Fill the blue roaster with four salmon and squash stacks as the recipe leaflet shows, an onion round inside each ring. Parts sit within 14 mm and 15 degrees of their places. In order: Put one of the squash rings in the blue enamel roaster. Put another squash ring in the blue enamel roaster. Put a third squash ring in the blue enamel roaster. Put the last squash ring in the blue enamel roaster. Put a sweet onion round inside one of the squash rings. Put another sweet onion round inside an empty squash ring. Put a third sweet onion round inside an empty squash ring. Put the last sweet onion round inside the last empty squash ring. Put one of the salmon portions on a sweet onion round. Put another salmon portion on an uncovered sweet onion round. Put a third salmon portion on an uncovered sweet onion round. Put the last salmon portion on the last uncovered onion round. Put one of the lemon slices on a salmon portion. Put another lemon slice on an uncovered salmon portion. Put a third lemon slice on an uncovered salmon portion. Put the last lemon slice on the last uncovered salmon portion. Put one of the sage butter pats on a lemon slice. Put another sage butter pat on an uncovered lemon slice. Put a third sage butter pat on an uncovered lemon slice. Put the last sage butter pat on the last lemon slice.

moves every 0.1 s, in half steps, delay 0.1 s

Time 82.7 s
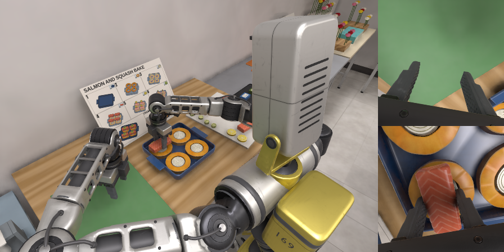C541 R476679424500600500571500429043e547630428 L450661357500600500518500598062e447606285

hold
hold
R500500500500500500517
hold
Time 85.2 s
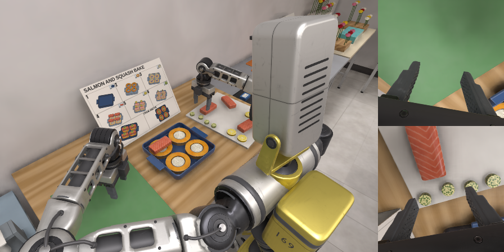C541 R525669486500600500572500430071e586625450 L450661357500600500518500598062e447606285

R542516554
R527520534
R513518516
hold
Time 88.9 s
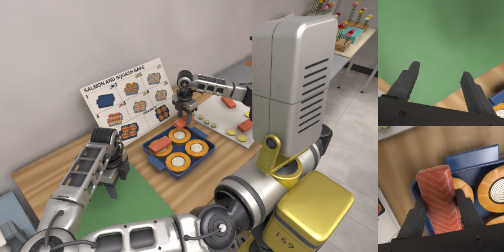C541 R500669450501600500572500430043e572627446 L450661357500600500518500598062e447606285

R477546467500502502500
R490544487
R498530498
R502518502
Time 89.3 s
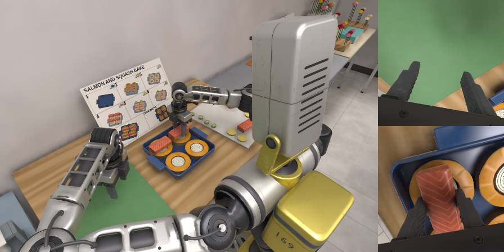C541 R496678444500600500571500429043e567632443 L450661357500600500518500598062e447606285

R500508502
hold
hold
R502500500500500500517
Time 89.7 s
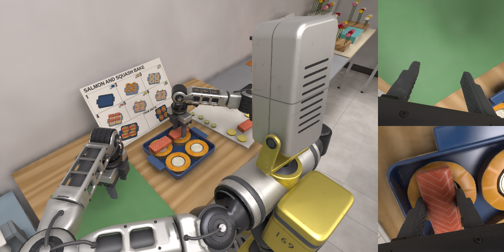C541 R496680444500600500571500429043e568633443 L450661357500600500518500598062e447606285

hold
R500500500
hold
hold
R500488500
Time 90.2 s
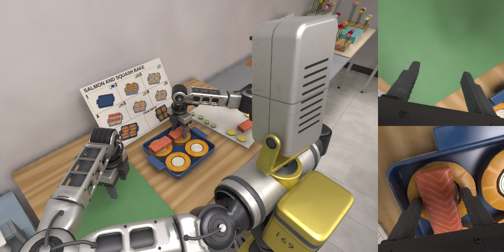C541 R496680444500600500571500429060e568633443 L450661357500600500518500598062e447606285

R500470500
R519456503
R546452509
R571462518500502500500
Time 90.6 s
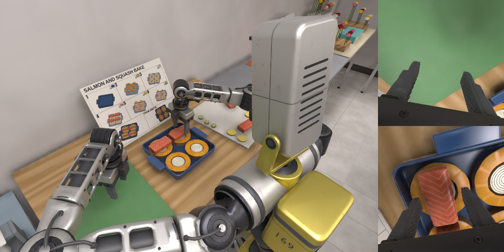C541 R499673445500600500571500429060e569630444 L449661357500600500518500598062e447606285

R588478521500504500511e584482532
R596492522e595484528
R600498522498504498500
R600500522498504498500
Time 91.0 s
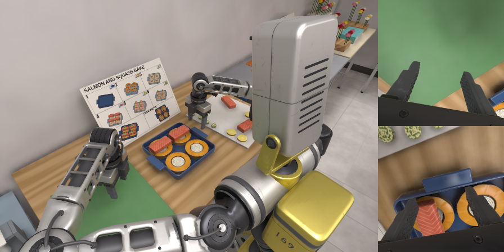C541 R518669450499600501569501428071e587627450 L450660357500600500518500598062e447606285

R601500524500504498500
R601500524
R599500524500504500500
R598502522498504500500
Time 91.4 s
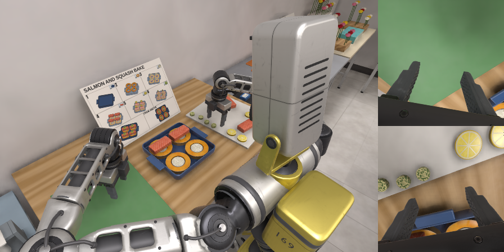C541 R538669454500600501568501426071e609627452 L450661357500600500518500598062e447606285

R598502522498504498500
R598502522
R598504522500504500500
R592508521
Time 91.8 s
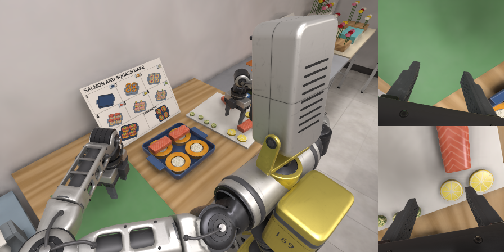C541 R562669460500600500565500424071e630626447 L449661357500600500518500598062e447606285

R580512519500502498500
R559516514500502498500
R538520509
R519518505
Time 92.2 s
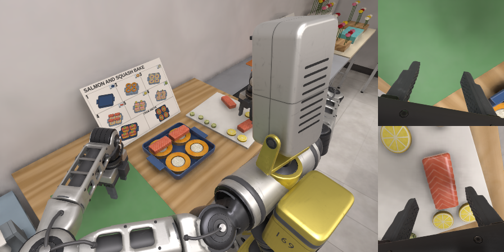C541 R578672463500600500564500423071e644624439 L450661357500600500518500598062e447606285

hold
hold
R500502500
R500518502
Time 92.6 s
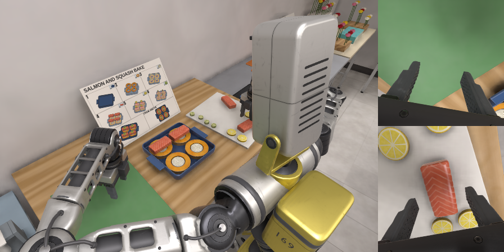C541 R579674464500600500564500423071e646624438 L450661357500600500518500598062e447606285

R502534502500502500500
R500540502
R500536500
R500524500
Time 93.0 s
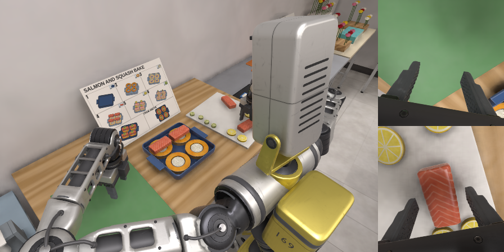C541 R579681464500600500563500422071e646625437 L450661357500600500518500598062e447606285

R500514500
hold
hold
R500500500500500500467
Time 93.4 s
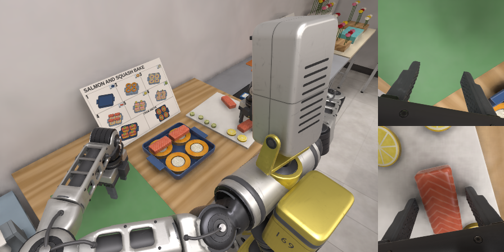C541 R579684464500600500563500422071e646626437 L450661357500600500518500598062e447606285

hold
hold
hold
R500496500
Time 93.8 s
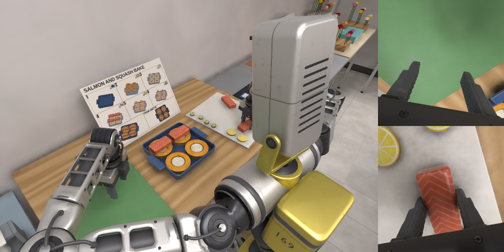C541 R579684464500600500563500422043e646626437 L450661357500600500518500598062e447606285

R500478500
R495458497500500500494
R473450480
R444452462500498500500
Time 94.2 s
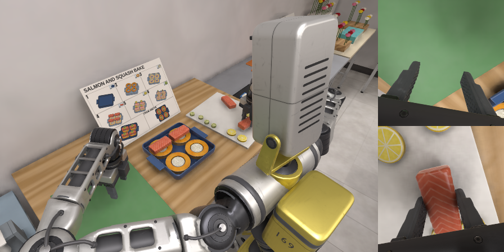C541 R578678463500600500563500422043e646625438 L450661357500600500518500598062e447606285

R424466449500496500500e446504534
R414482440500496500500e431502539
R412494436e423508538
R412498436500496500500
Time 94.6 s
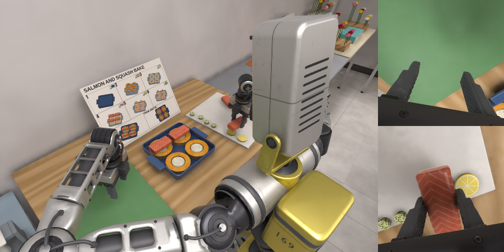C541 R561671451500600501565500424043e635626445 L450661357500600500518500598062e446606285

R412500438
R410500437498496500500
R410500437
R410500439500498502500
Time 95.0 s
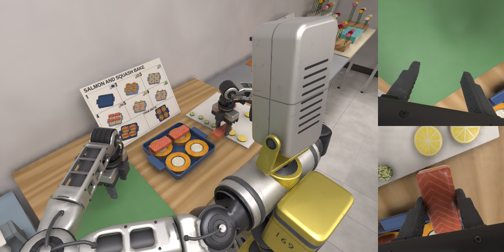C541 R542671437501600500567499426043e614629451 L450660357500600500518500598062e447607285

R412500438500496502500
R412500436
R410498437500496502500
R410500437e399478476
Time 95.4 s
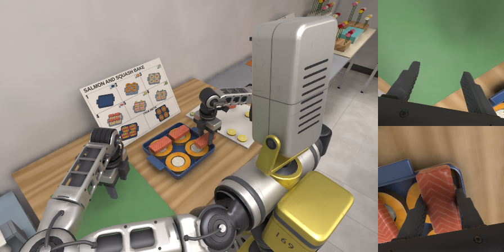C541 R522672423501600500568500427043e590630451 L450661357500600500518500598062e447607285

R412500438500496500500e403468470
R414502440
R421510443500498502500
R432518453500498502500
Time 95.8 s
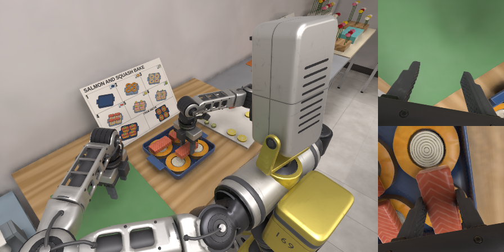C541 R503672410501600500570499429043e568626444 L449661357500600500518500598062e447606285

R460530474
R487538492
R500530502
R502516502
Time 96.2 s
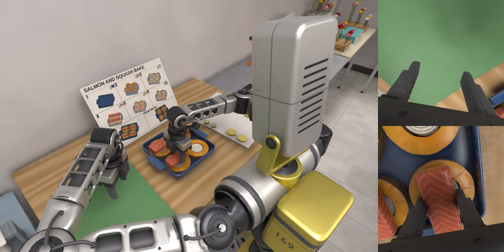C541 R496679404501600500571500429043e559629438 L450661357500600500518500598062e447606285

hold
hold
hold
R500500500500500500517
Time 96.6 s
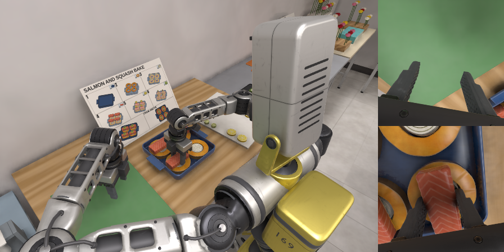C541 R496680405500600500571500429043e559630438 L450661357500600500518500598062e447606285

hold
hold
hold
R500488500
R500468500
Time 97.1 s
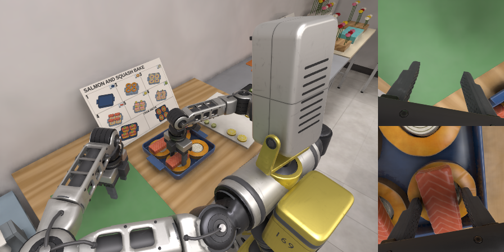C541 R496680405500600500571500429060e559630438 L450661357500600500518500598062e447606285

R508456513500506500500
R521456535500518500500
R534466554500528500500
R540478565500534500500
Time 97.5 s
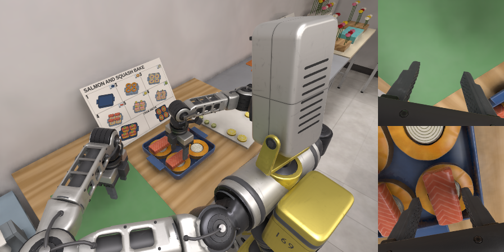C541 R498672408500600500566500425060e562626440 L449661357500600500518500598062e447606285

R542488569500536500511
R543496570500536500500
R543498570500536500500
R543500570500536500500
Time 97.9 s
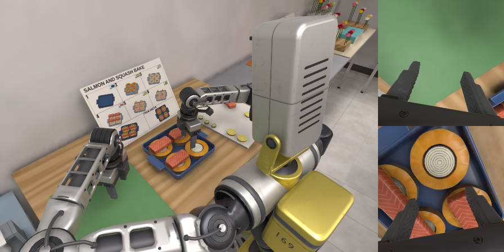C541 R507669423500600500544500410071e574625447 L450661357500600500518500598062e447606285

R543500570500536500500
R545500570500536498500
R544500568500536498500
R542500569500536500500
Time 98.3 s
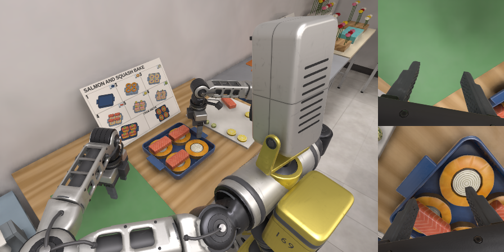C541 R517669439500600500518500402071e587625451 L450661357500600500518500598062e447606285

R543500570502536500500
R543500570502536500500
R543500570500536500500
R543500570500536500500
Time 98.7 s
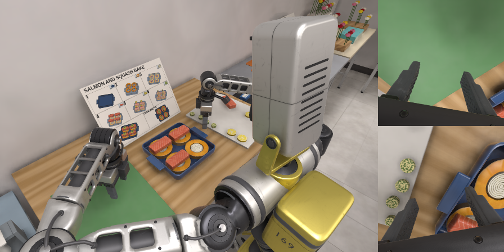C541 R526669454500600500490500401071e597625452 L450661357500600500518500598062e447606285

R542500569500536500500
R542500569500536500500
R543500570500536500500
R543500570502536500500
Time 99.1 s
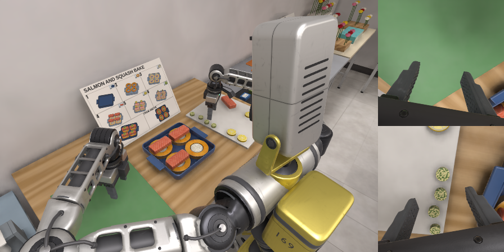C541 R536669469500600500463500407071e605625452 L450661357500600500518500598062e447606285

R545500570502536500500
R542500569500536500500
R543500570500536500500
R543500570502536500500
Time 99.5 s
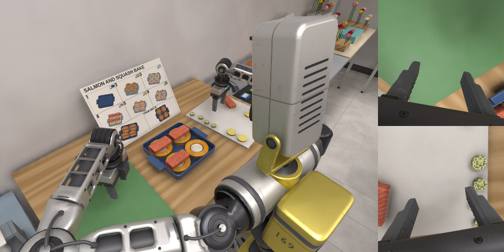C541 R545669485500600499438500421071e608624452 L450661357500600500518500598062e447606285

R542500569502536500500
R542502569502536500500
R542506569500536500500
R540512567500536500500
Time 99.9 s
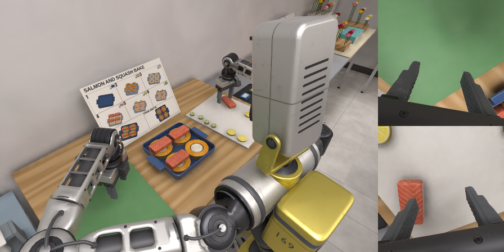C541 R553669498500600500421500438071e607623452 L450661357500600500518500598062e447606285

R533516556502528500500
R524520537502518498500
R513518518
R503510508502502500500
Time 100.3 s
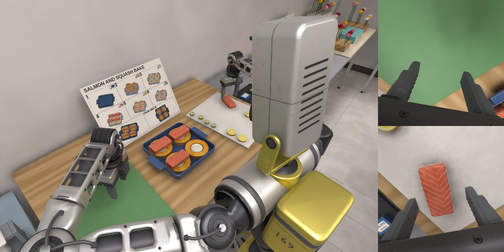C541 R562672512500600500408500460071e601623452 L450661357500600500518500598062e447606285

hold
hold
hold
R502518498
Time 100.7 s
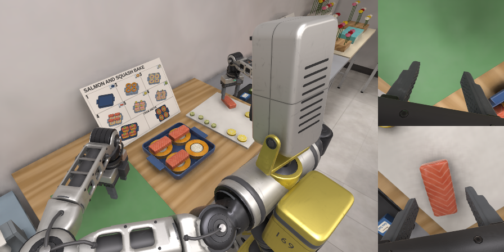C541 R562674513500600500408500461071e601623452 L450661357500600500518500598062e447606285

R504536497
R504542499
R500538498
R498524500
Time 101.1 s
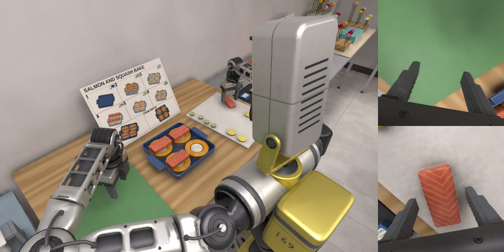C541 R563680513500600500408500461071e602626452 L450661357500600500518500598062e447606285

R500514500
hold
hold
hold
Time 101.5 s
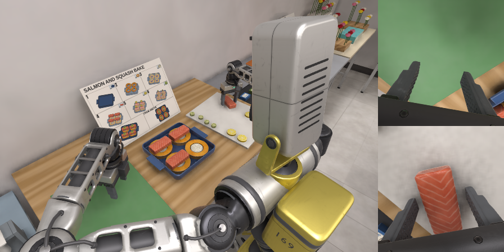C541 R563684513500600500408500461071e602628452 L450661357500600500518500598062e447606285

R500500500500500500467
hold
hold
hold
R500488500
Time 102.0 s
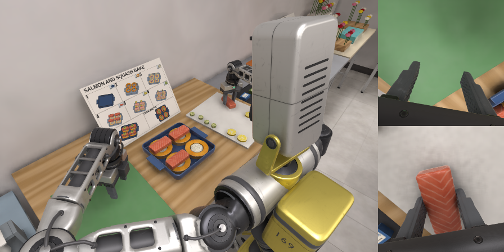C541 R563684513500600500408500461044e602628452 L450661357500600500518500598062e447606285

R500468500
R492446487500506500494
R481432464498518500500
R467438440500528500500
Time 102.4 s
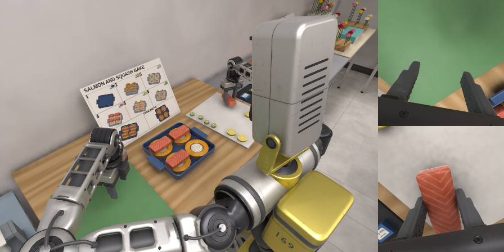C541 R562677512500600500407500462043e603625452 L450661357500600500518500598062e447606285

R455460418500534500500
R452480406498536500500
R449494402498538500500
R447498403498538500500
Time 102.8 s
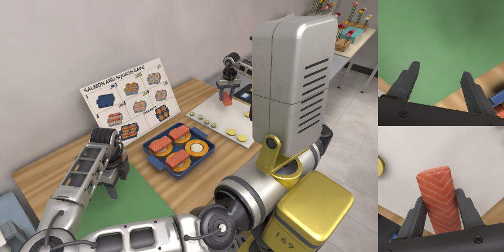C541 R554668495500600501401500486043e610624452 L450661357500600500518500598062e447606285

R447500401498536500500e494502501
R447502401498536500500
R445500401498538500500
R445500401498538500500
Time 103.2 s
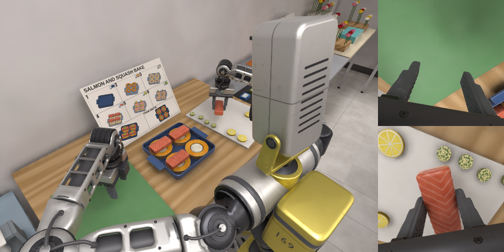C541 R544667477500600501401500510043e610625452 L450661357500600500518500598062e447606285

R445500401500536500500
R447502401500536500500
R447502403498536500500
R447502403498538500500
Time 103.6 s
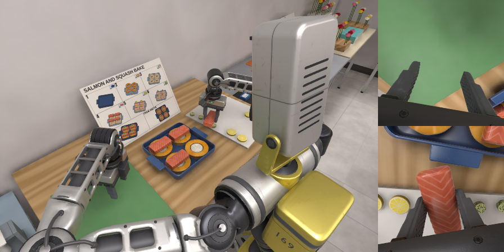C541 R530667452500600501409500541043e601626452 L450661357500600500518500598062e447606285

R447506403500538500500
R452518410500534500500
R461534425498528502500
R472544450498520502500
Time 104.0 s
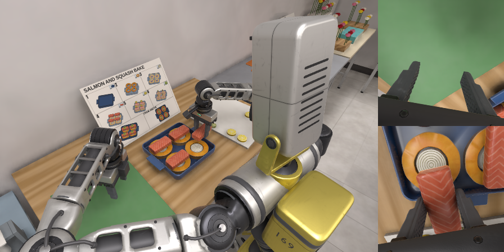C541 R519669431501600500423500564043e587628450 L449661357500600500518500598062e447606285

R489546477
R497538496500502500500
R500522502
R500508502
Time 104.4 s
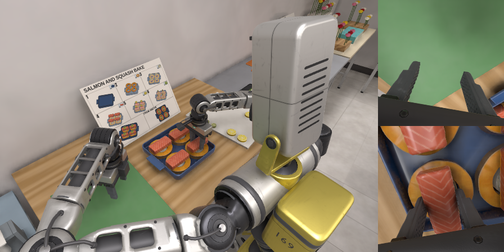C541 R516678424500600500429500570043e583634449 L449661357500600500518500598062e447606285

hold
hold
hold
R500500500500500500517
hold
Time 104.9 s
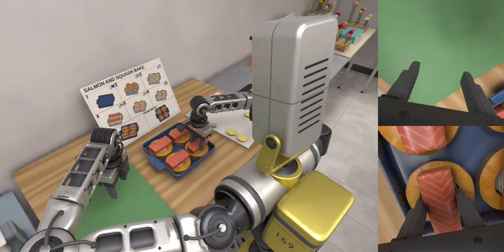C541 R516680425500600500429500570043e583634449 L450661357500600500518500598062e447606285

hold
hold
R500488500
R500468500
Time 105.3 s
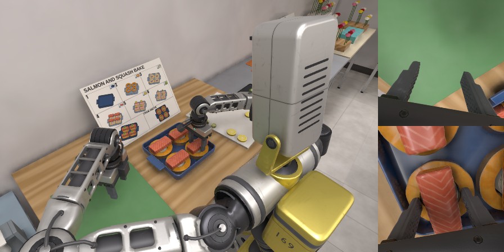C541 R516680425500600500429500570060e583634449 L450661357500600500518500598062e447606285

R511456506500492500500
R533456521500480500500e532468511
R554466535500472500500e555472514
R563480541500466500500e569486512
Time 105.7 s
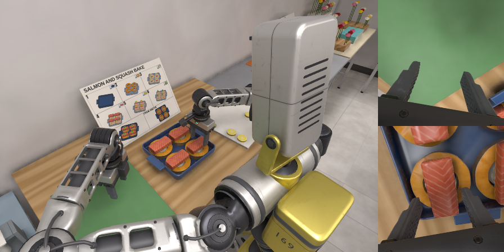C541 R519672427500600500424500565060e586629450 L449661357500600500518500598062e447606285

R565490541500464500512e572494508
R567494543500462498500e573498503
R569498542500462498500
R567502543500464500500
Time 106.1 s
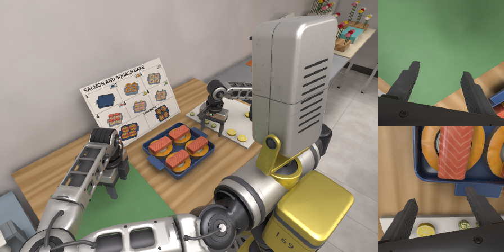C541 R531669435500600500411500546072e602627452 L449660357500600500518500598062e447606285

R565504543500464500500
R565508541500462498500
R563516541500462498500
R560524540500464500500
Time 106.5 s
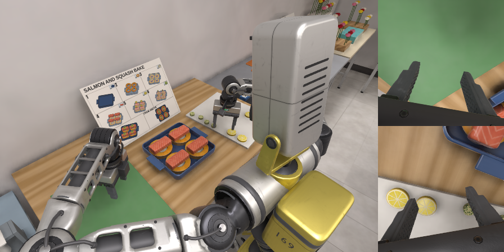C541 R548670445500600500401500515072e619627450 L450661357500600500518500598062e447606285

R547532529500470500500
R529534518500480500500
R511526508500490500500
R505512503
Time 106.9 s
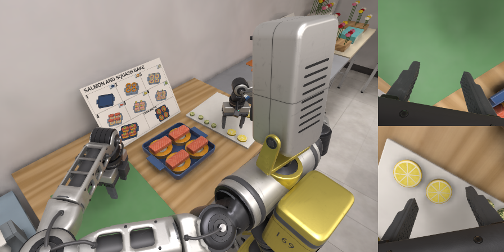C541 R558676452500600500400500493072e630628447 L450661357500600500518500598062e447606285

hold
hold
hold
R500512498
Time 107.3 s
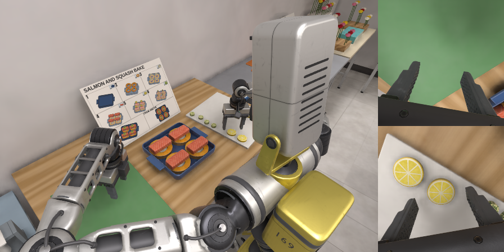C541 R559678452500600500400500492072e630629446 L450661357500600500518500598062e447606285

R500524498502500500500
R500528500
R500524500
R500518500
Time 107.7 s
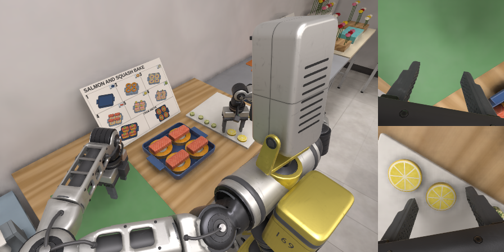C541 R559682452500600500400500492072e630630446 L450661357500600500518500598062e447606285

R500512500
hold
R500502500
R500500500500500500467
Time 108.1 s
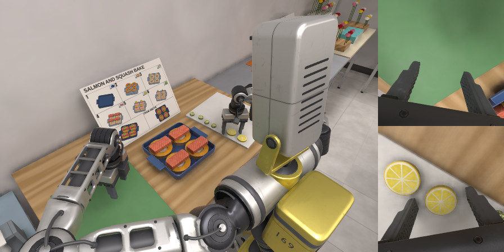C541 R559685452500600500400500492072e631631446 L450661357500600500518500598062e447606285

hold
hold
hold
R500496500
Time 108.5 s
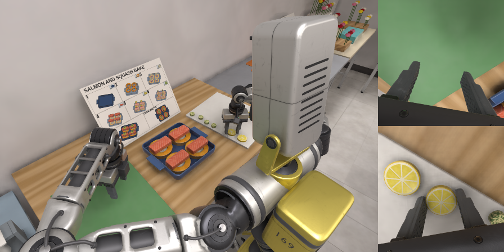C541 R559685452500600500400500492043e630631446 L450661357500600500518500598062e447606285

R498480500
R494460499
R475444492
R453436483
